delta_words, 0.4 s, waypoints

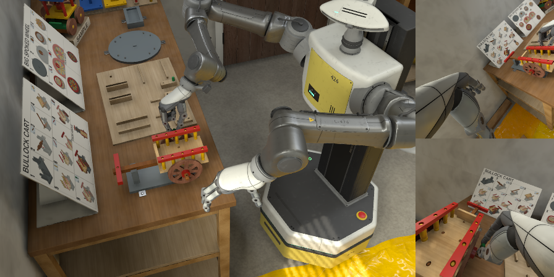R -147 1052 994, 2 96 -29, -96 -6 -26, 0, tips 17 39 134, 17 64 136, 7 47 72, -11 45 64. L 33 880 591, 0 100 0, 100 0 -5, 104, tips 9 10 133, 25 -112 135, 7 -113 135, -11 -113 131. Base. Camera 1174, -3 74 67, 100 3 0

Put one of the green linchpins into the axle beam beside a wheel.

R down 8 tipaway 0 open 1t500504499i500496499m500500500r500500500 L right 0 B500500500
